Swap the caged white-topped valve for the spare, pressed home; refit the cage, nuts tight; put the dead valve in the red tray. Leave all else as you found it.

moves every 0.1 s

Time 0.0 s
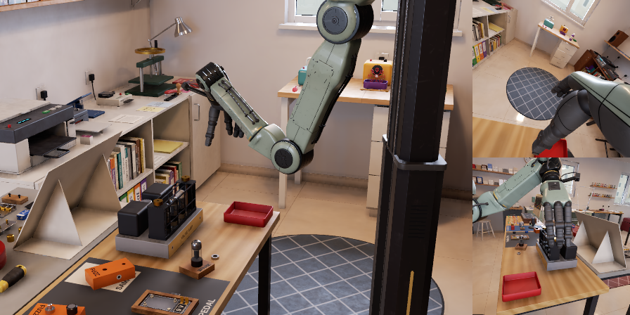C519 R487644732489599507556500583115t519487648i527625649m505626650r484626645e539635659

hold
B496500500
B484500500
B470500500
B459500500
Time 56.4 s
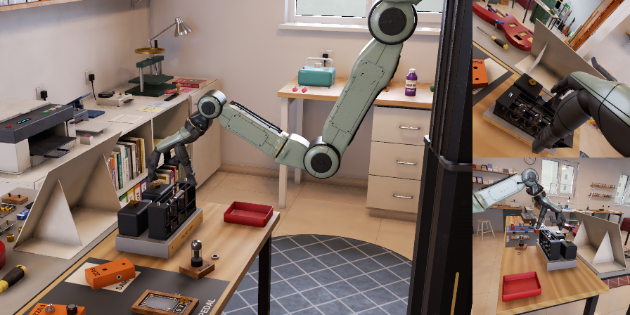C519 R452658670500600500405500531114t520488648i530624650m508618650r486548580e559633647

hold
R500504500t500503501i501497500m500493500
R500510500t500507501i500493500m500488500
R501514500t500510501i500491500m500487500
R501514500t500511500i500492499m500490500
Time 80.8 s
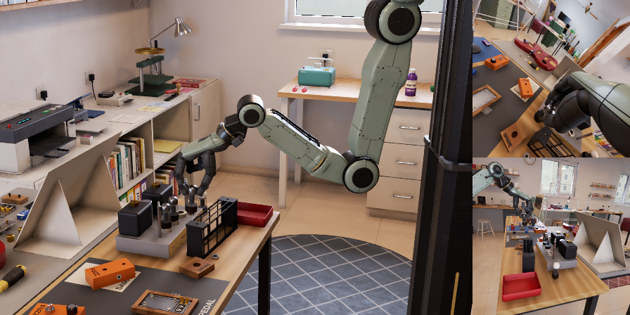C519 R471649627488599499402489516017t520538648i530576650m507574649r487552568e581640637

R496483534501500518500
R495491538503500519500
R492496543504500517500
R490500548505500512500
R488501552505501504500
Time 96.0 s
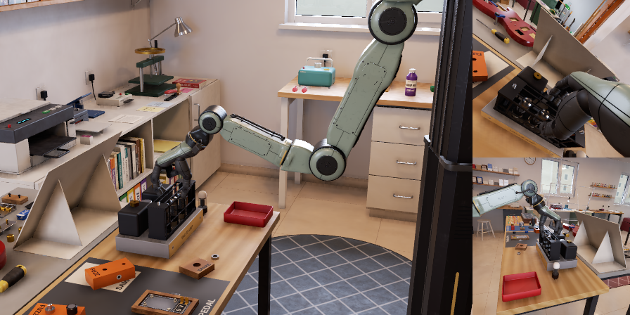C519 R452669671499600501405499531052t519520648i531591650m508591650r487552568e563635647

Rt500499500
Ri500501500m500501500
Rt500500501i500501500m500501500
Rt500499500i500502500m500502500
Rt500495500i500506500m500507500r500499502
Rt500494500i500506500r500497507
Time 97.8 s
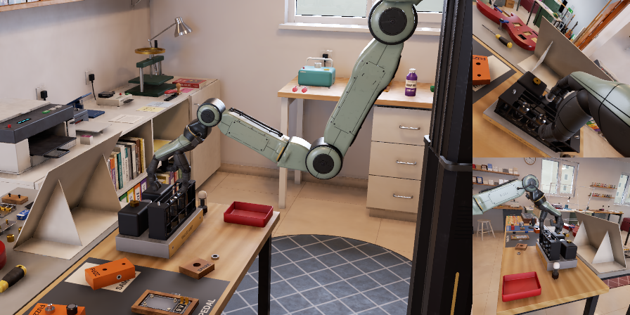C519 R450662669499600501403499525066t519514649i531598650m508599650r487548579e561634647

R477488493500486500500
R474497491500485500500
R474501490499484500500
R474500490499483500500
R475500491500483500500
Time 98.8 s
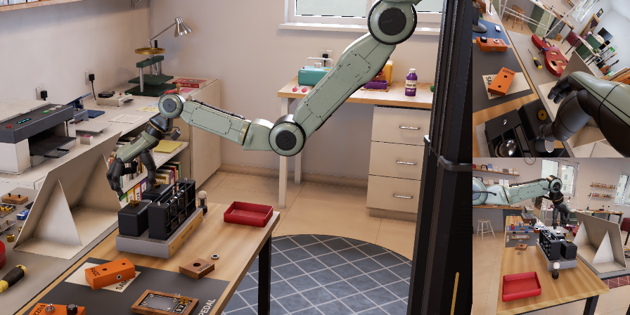C519 R425661660500600500404500472066t519514649i531598650m508599650r487548579e536619653

hold
R499499499
hold
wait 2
Rt501497501i499504501m499494498
Rt500489501i495513501m498478487
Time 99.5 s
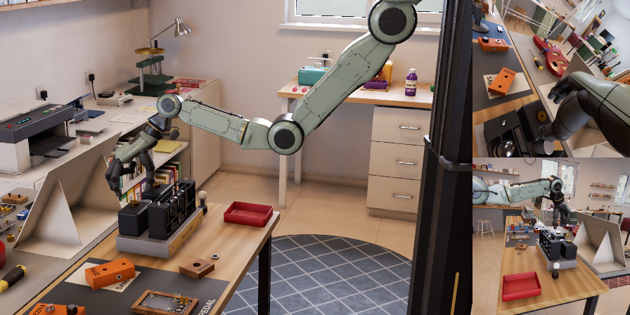C519 R425661659500600500404500471067t519512649i530601651m508595649r487548579e535618653

Rt500480500i493521500m498462467
Rt500478499i491520498m500462453
Rt500484498i495513497m498479459
Ri495508497m500491474
Ri497503499m501498489
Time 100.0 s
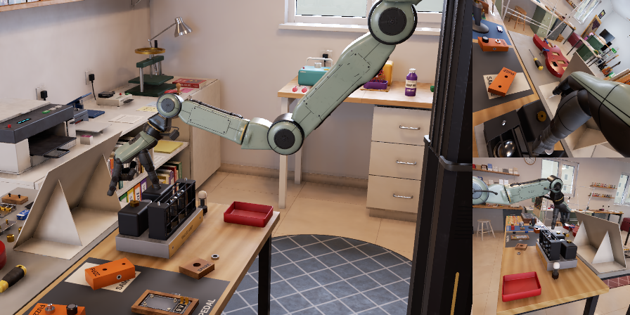C519 R425661659500600500404500471082t519487647i522622649m507553593r487548579e535619653

Rm501499495
Rt500502501i498497501
Rt500505501i499492501
Rt501508501i500489501
Rt500510501i500490500
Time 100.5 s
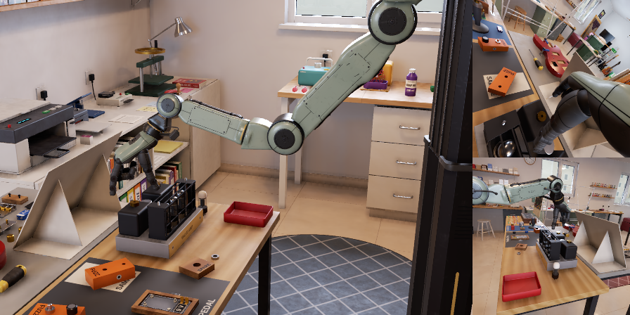C519 R425661659500600500404500471072t519492648i519614650m508552590r487548579e535619653

Rt500510501i500491500
Ri500490500
Rt500505499i500489500
Rt500503498i500489500
Rt500506499i500490500
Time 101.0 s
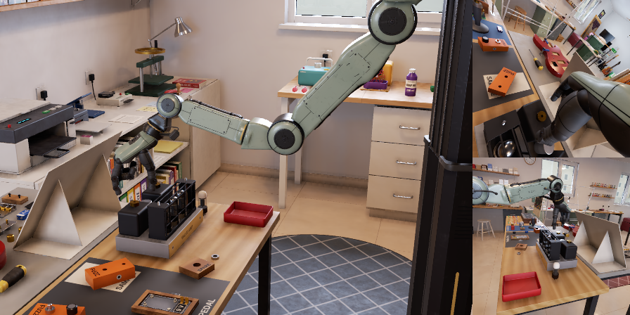C519 R425661659500600500404500471052t519504649i519597650m508552590r487548579e535619653

Rt500508499i500490500
Rt500510500i500489500
Rt500511500i500495500
Rt500511500i500495500
Rt500511500
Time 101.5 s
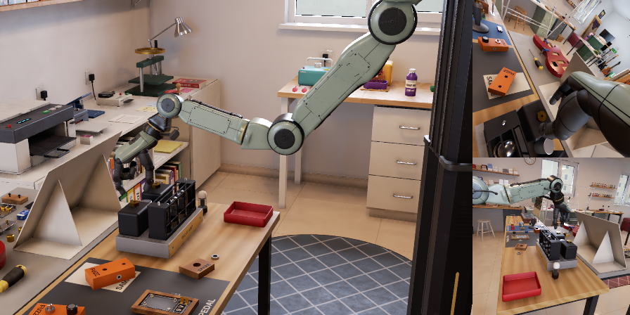C519 R425661659500600500404500471031t519520649i520587650m508552590r487548579e535619653

Rt500499500i500498500
Rt500502500i500494499m500500498r500500499
Ri500499500m500501500r500500501
Rt500505500m500500501
Rt500505500r500500501
Rt500502500i500498500
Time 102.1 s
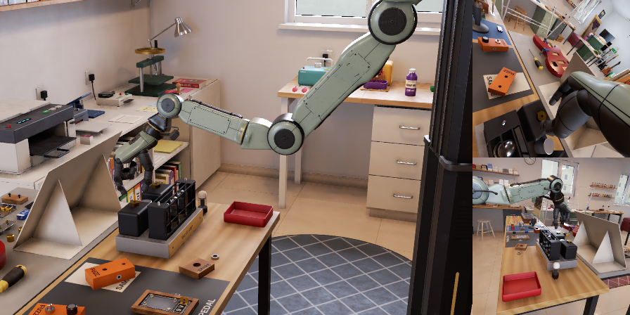C519 R425661659500600500404500471025t519525649i520585650m508552590r487548580e535619653

R500501500t500505499i500494499m500500498r500500497
R500506500t500502500i499500500m500501500r500500499
R500510501
R501512501i500503500r500500501
R501511501i500501500r500500501
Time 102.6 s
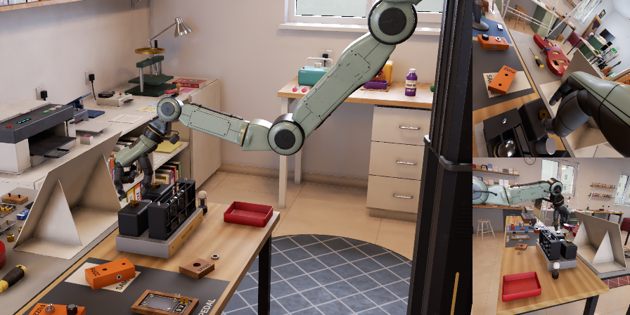C519 R425665660500600500404501471022t520528649i520585650m508553589r487548579e535619653

R500511501
R500510500
R500509500
R500508500
hold
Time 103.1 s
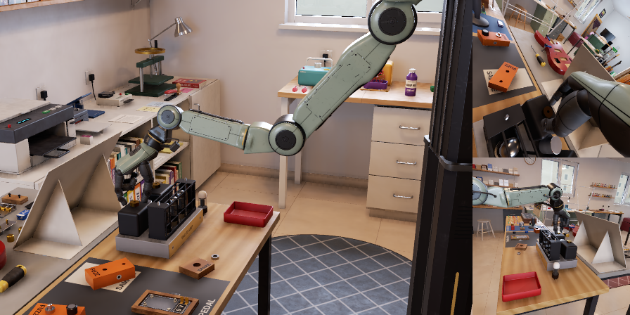C519 R425670660500600500404501471022t520527649i520585650m508553590r487548580e536619653

R501501500
Rt500502500i500498500
Rt500505500i500495500
Rt500505500i500495500
Rt500505500i501495500
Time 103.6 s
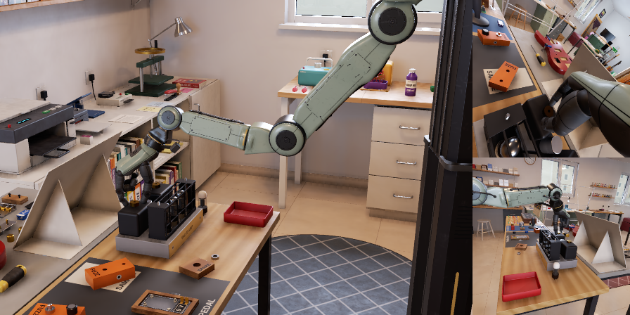C519 R425670660500600500404500471018t520531649i520582650m508553590r487548580e536619653

Rt500504500i501495500
Rt500504500i501495500
Rt500504500i500495500
Rt500501499i500498499
Rt500505498i500495498m500499498r500500498
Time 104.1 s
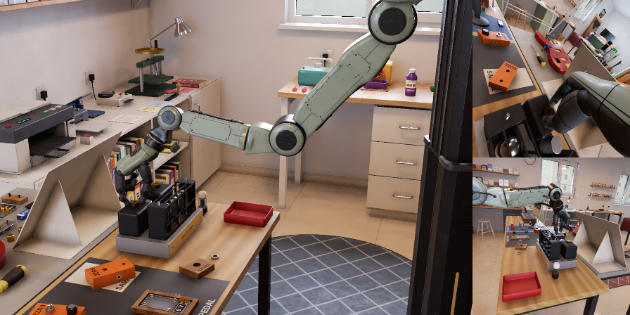C519 R425670660500600500404500471011t520535649i521577651m508553590r487548580e536619653

Rt501509497i501491497m500499496r500500496
Ri501492498
R500500500m500500496r500500496
Rm500500496r500500497
Rt500507499m500500496r500500497
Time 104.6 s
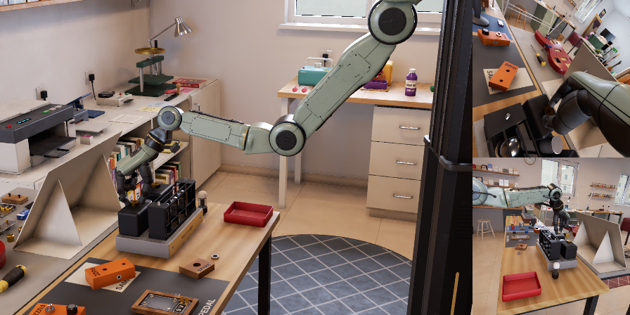C519 R425671660500600500404500471009t520536648i521576650m508552584r487548574e536619653

Rm500500496r500501497
R500498500
R500492500t501508498m500500496r500501497
R501483499
R505473496500498500500m500501497r500501497
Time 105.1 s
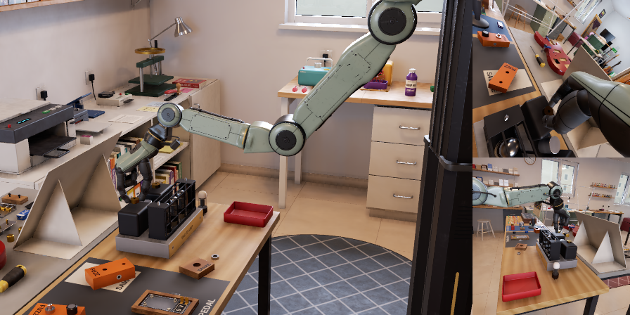C519 R425667660500600500404500471010t519536648i521576650m508552578r487550570e536619653

R511469492499497500500
R523477483499494500500
R534490476500491500500m500501499r500501499
R535497474500490499500
R530501477500492499500
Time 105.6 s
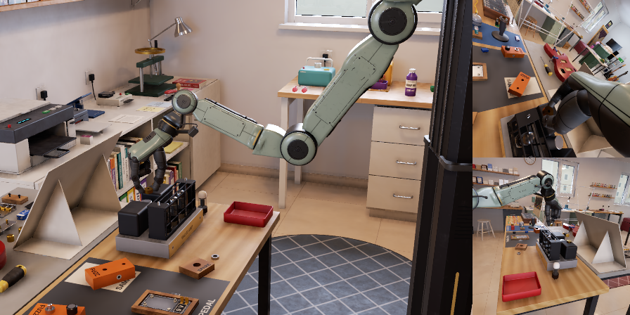C519 R438657651499600500409499459010t519536648i521576650m508554576r487551567e545626650

R520506485499495499500
R510510493499497499500
R503507498
hold
hold
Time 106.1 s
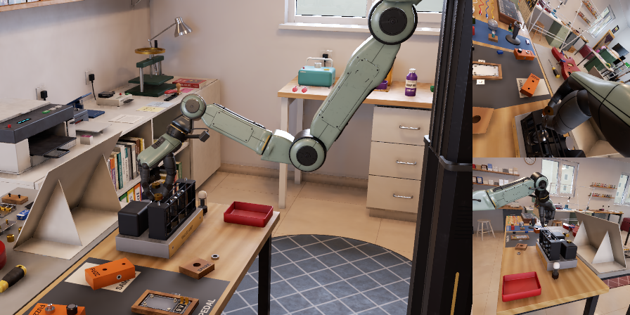C519 R444660647500600500411500455010t519536648i521576650m508554576r487551567e549629648

hold
R501503500
R501507500
R501508500
R500507500
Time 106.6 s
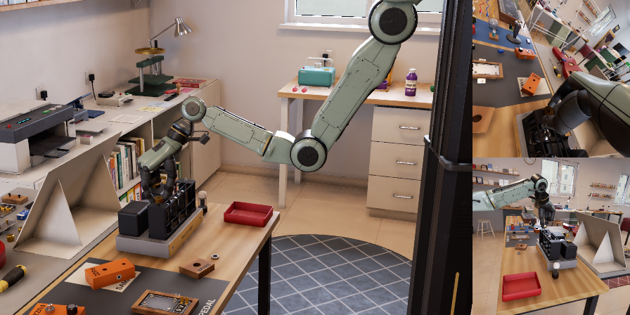C519 R445662647500600500411500455010t519536648i521576650m508554576r487551567e550629648

R500504500
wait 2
Rt501505499i501494499
Rt500502500i500498500
Rt500499500i500501500
R500501500
Rt500499500
Rt500499500i500501500
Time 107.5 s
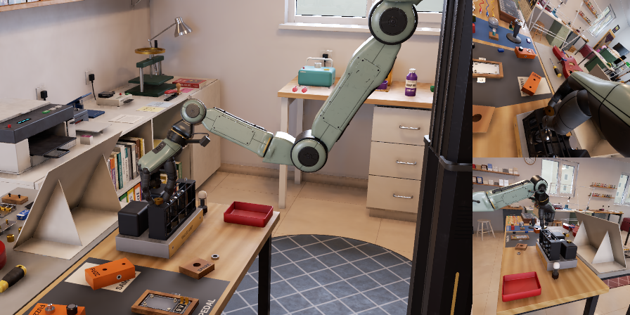C519 R444664647500600500411500455013t519534648i521578650m508554576r487551567e550629648

Rt500497500i499503500
Rt501493500i499507500m500499503r500499503
Rm500500507r500497507
Rm500500507r500497508
Rt500498500m500499505r500499507
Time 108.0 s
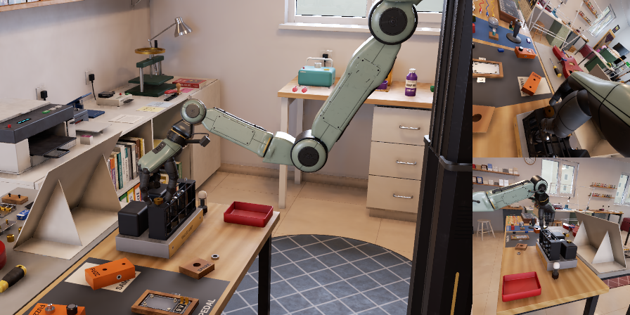C519 R445664647500600500411500455023t520527648i520585650m508554583r487548575e550629648

Rm500500503r500500505
R501499501m500500503r500500504
R505498503
R509497506m500500503
R508498511
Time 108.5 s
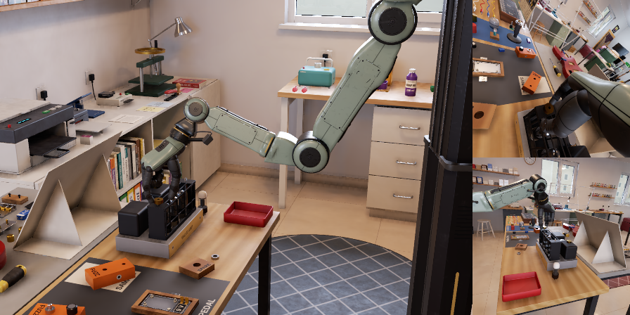C519 R446663648500600500411500455024t520527648i520587650m508553586r487548580e552630649

R506500516m500500502
R510500517m500500502
R517500513i500493499
R521500502i501492499m500499501
R522500491i501491499
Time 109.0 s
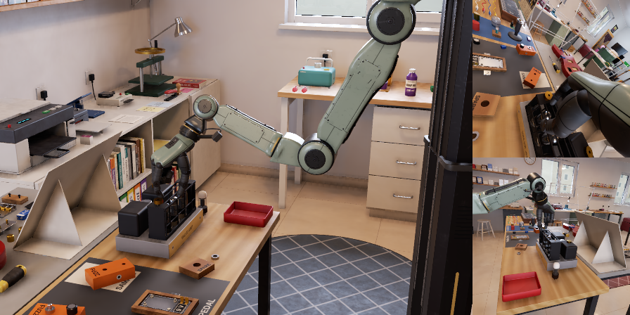C519 R454662655499600500410499455023t520527648i519586650m508552589r487548580e556632650

R514501480i501495499
R503501475i500498499
R489500480i500502500
R480500490i499503501
R479500503
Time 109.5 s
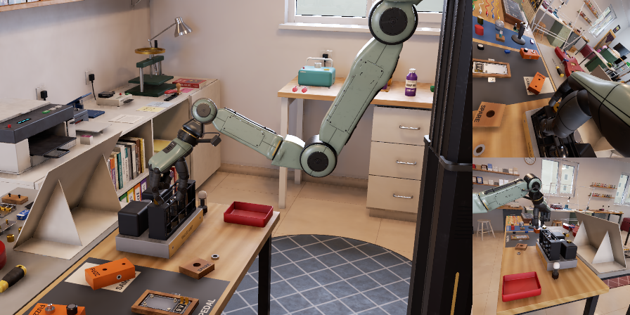C519 R452663645500600500411500454021t520527648i521581649m508552589r487548580e557632647

R483500513i499505501
R490500521i498505500
R499501523
R509501520i499496499
R517501513i500494500
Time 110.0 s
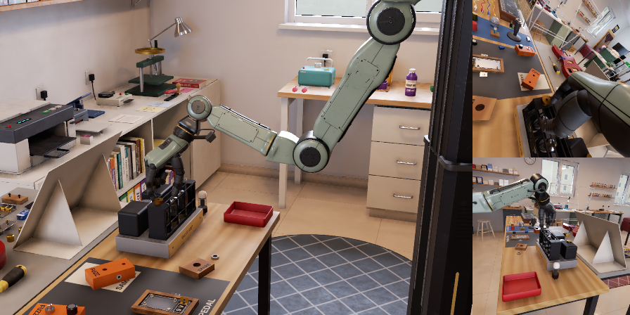C519 R449663654500600500411500455026t520527648i519592650m508552589r487548580e553630650

R521500501i500493500
R521500491i501492499
R515502480i501493499
R504501473
R490500480i500501500
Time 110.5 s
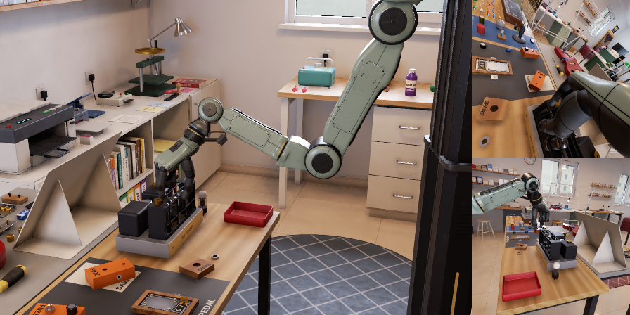C519 R456663647500600500411500455022t520526648i520583649m508552589r487548580e560634647

R480500490
R479501504i500503500
R484500514i499503501
R491500520i498503501
R500500522
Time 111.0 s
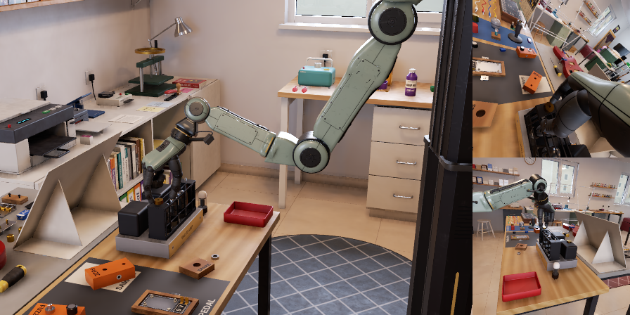C519 R447663650500600500411500454025t520527648i519591651m508552589r487548580e552630649

R509500519i499496499
R517501513i500493499
R522501502
R522501492i501491499
R515501480i501493499
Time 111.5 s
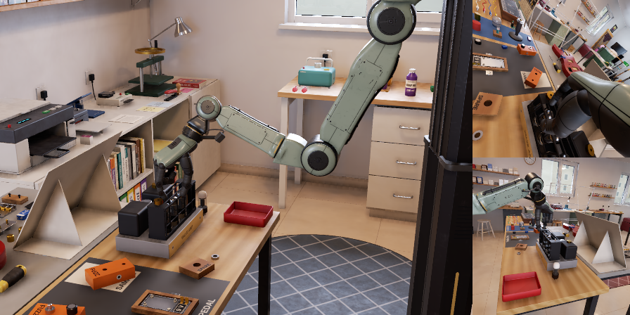C519 R455663653500600500410499456022t520526648i520584650m508552589r487548580e558633650

R505501473
R491500480i500501500
R481501490i500503500
R479500504
R484500514i499503501
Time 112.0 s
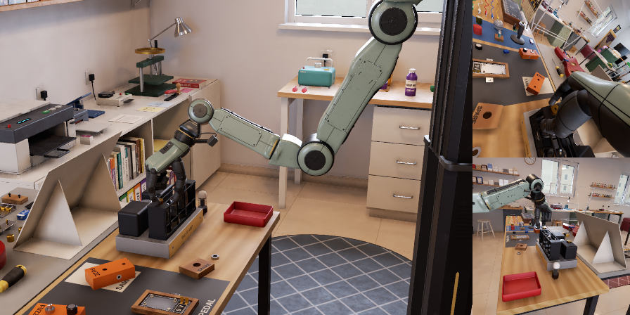C519 R449663646500600500411500454023t520527648i521586650m508552589r487548580e555631647

R491500520i498503501
R499501522
R509500519i499496499
R517500514i500494499
R522501502i500493499
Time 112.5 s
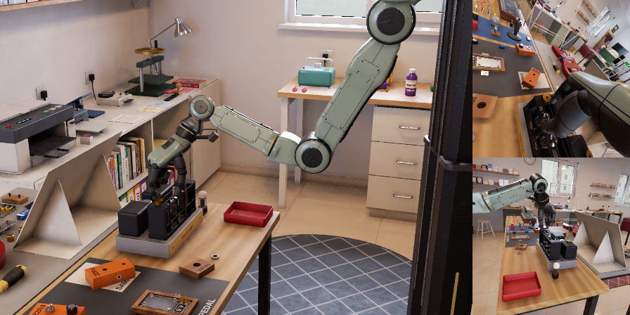C519 R451663655500600500411500455025t520527648i519590650m508552589r487548580e554631651

R522501491i501491499
R516501480i500493499
R505501474i500497500
R490500480i500501500
R481501490i500503500
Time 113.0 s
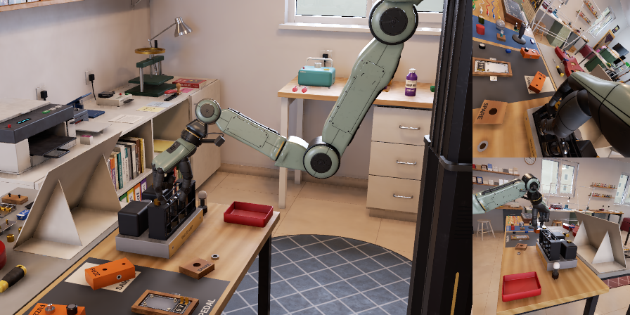C519 R453663645500600500411500455022t520527648i520583649m508552589r487548580e559633647

R480501503
R484500514i499504501
R491499521
R499501522i498499500
R509501519i499495499
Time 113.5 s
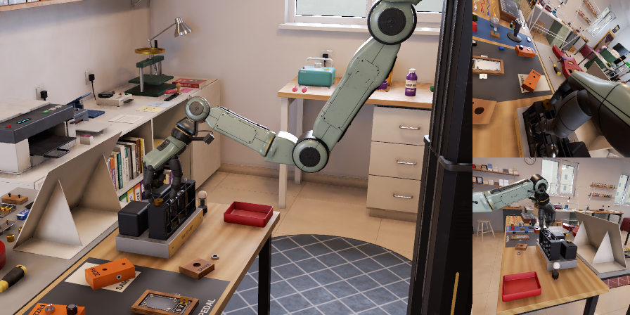C519 R447663652500600500411500454026t520527648i519591650m508552589r487548580e552630650

R517501513i500494499
R522500502i500493499
R522500491i500492499
R515501480i500493499
R505501474i500497500
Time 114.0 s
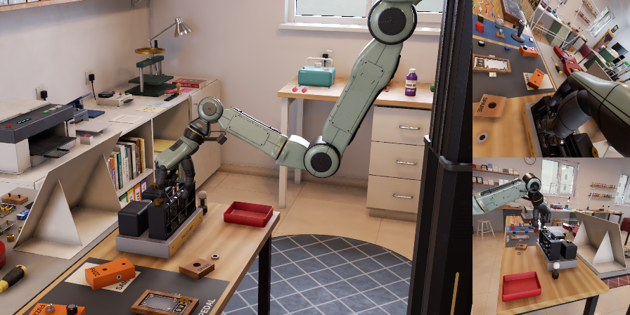C519 R456663650500600500411500455022t520526648i520583649m508552589r487548580e560633648

R491501480i500501500
R481501490i500503500
R478500503
R481499511i499503501
R485499509i498503501
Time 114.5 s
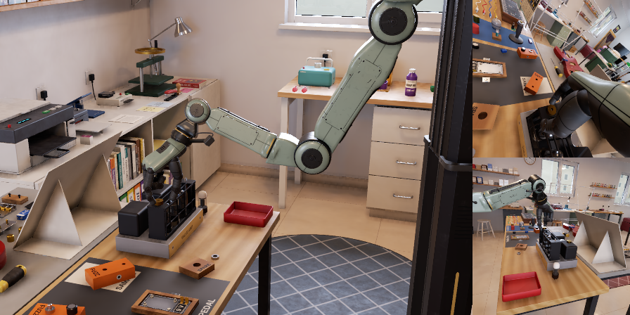C519 R447663647500600500411500454024t520527648i520587650m508552589r487548580e553630648

R488501502
R493501498
Ri500499500
hold
hold
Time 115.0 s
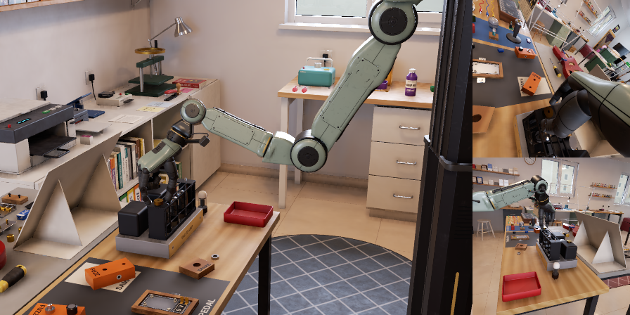C519 R444663647500600500411500455023t520527648i519586650m508552589r487548580e550629648

hold
hold
R505500503
R510499506
R509499512
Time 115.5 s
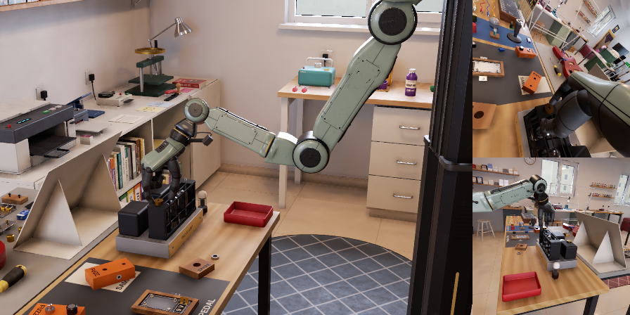C519 R447663649500600500411500455024t520527648i519588651m508552589r487548580e552630649

R506500517
R510501517i501495499
R516501512i501493499
R521501502i501492499
R522501491i501492499
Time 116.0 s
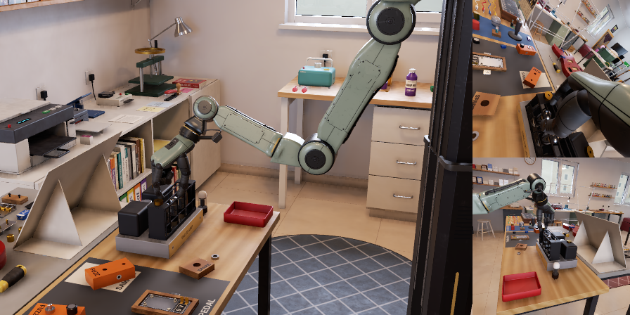C519 R454663655499600500411499455023t520527648i520585650m508552589r487548580e557632650

R514501480i501495499
R503501475i500499500
R489500480i500502500
R480501489
R478500502i500502500
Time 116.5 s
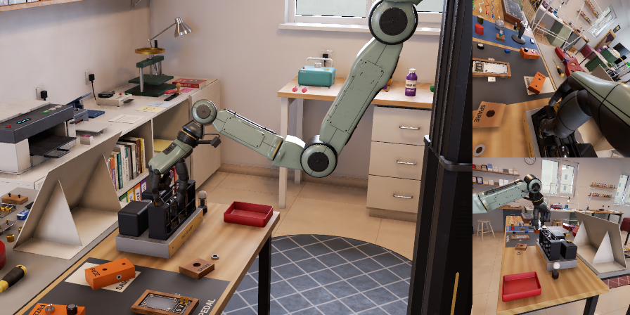C519 R452664645500600500411500454021t520527648i521581649m508552589r487548580e557632647

R482500514i499505501
R489500523i498504501
R493502525i498500500
R481501510i499497500
R469500490i500498500
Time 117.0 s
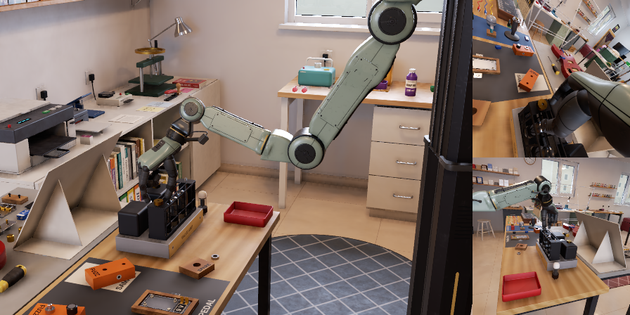C519 R441664652500600499411500455024t520527648i519588650m508552589r487548580e549628651

R484499480i500498500
R506500479
R512500478
R508500478
R506500496t507506500
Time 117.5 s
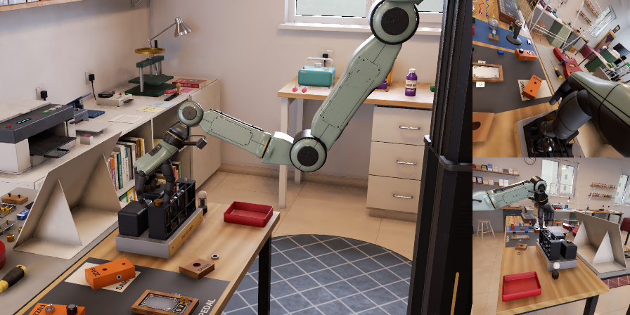C519 R443664641500600500411500455026t519524649i519586650m508552589r487548580e549629647

R507502516t504507500
R505501517t501503500
R503500508t499500500
hold
Rt499501500i501497500
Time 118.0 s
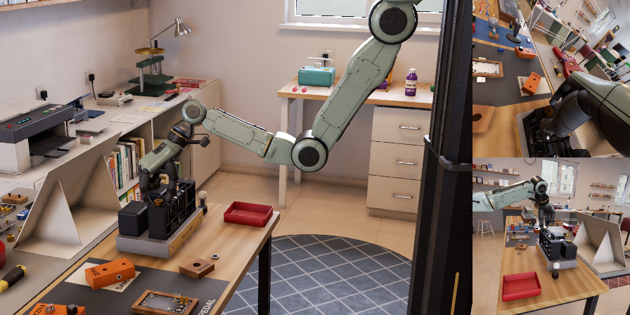C519 R445664647500600500411500455023t520527649i519586650m508552589r487548580e551629648

R499500499t499504500i501494500
Ri501494500
Rt499504500i500494500
Rt500504500i500494500
Rt500504500i500494500
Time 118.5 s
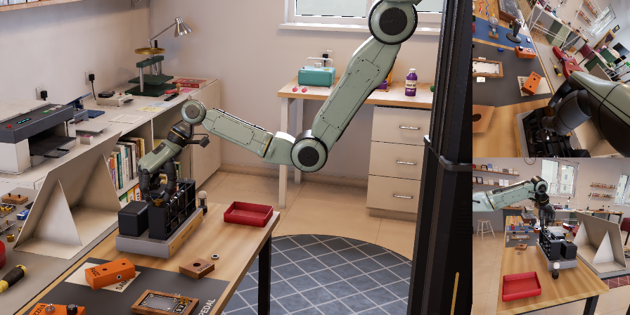C519 R444664647500600500411500455012t519533649i520578651m508552589r487548580e550629648

Rt500504500i501494500
Rt500504500i500499499
Rt501508498i502490497m500500499r500500499
Rt502517495i503481494m500500496r500500496
Rt503525491i505473490
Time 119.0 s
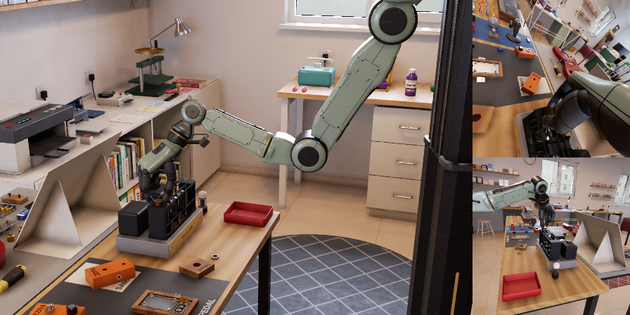C519 R444664647500600500411500455009t520536648i521575650m508552587r487548577e550629648

Rt502524492m500500496r500500496
Rm500500496r500500497
Rt503524492m500500496r500500497
Rm500500496r500501497
Rm500500496r500501497
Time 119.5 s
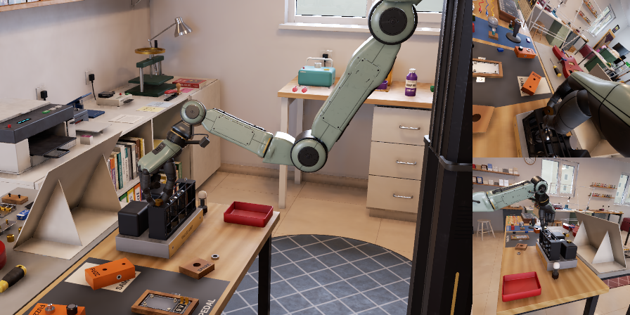C519 R444664647500600500411500455008t518536648i523575650m508552581r487549573e550629648

R500499500500505500500
R500499500500511500500t505524492m500501497r500501497
R500499500500511500500
R500500499500510500500
R500500499500513500500t507524492m500501498r500501498
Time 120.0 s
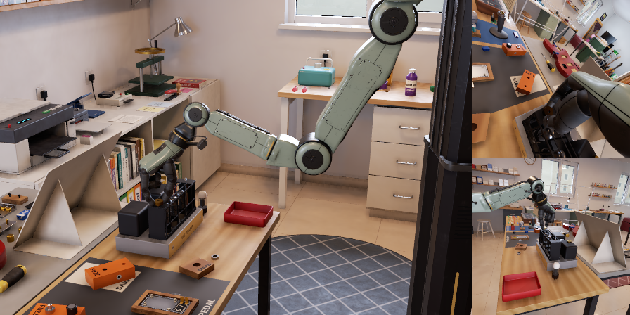C519 R444664647500600499404500472008t517536648i523574650m508553577r487550569e553631647

R500499500501517500500
R500500500501519500500
R500500499500519500500
R500499499500519500500t508525492r500501500
R500499500500519500500
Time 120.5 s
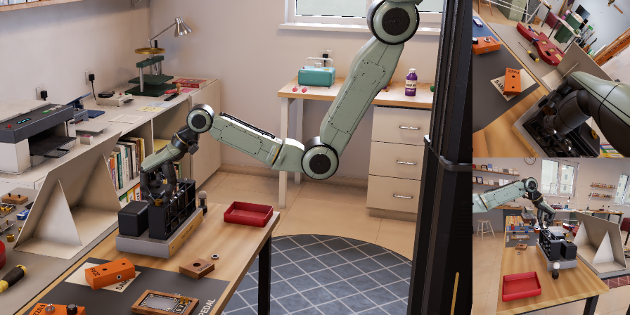C519 R444664647500600500400500507009t517536648i524574650m508554575r487551567e556632643

R500500500501519500500
R500500499501519500500t510525492i501476491
R500499499500519500500
R500500500500519500500
R500500499500519500500
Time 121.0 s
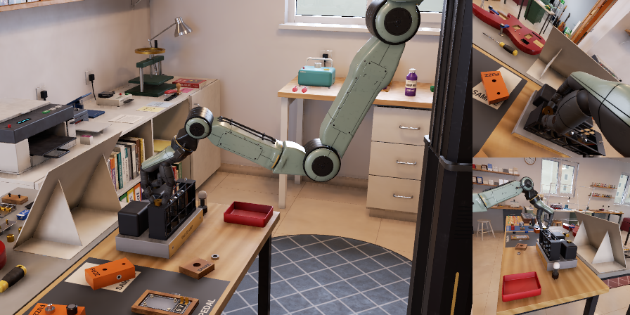C519 R444664647500600500409500542009t520536649i521574650m508554575r487552567e556633639

R499499499501519500500
R499500499501519499500
R499500499500519500500
R499499499500519500500
R499499500500519499500
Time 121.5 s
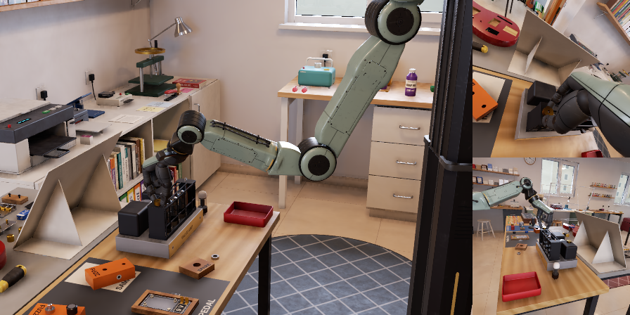C519 R444664647500600500428500569009t519536649i521574650m508554575r487552567e552631635

R499500500500519499500
R499500499500519500500
R499499499501519500500
R500499500500519499500t511526491
R500499500500520499500
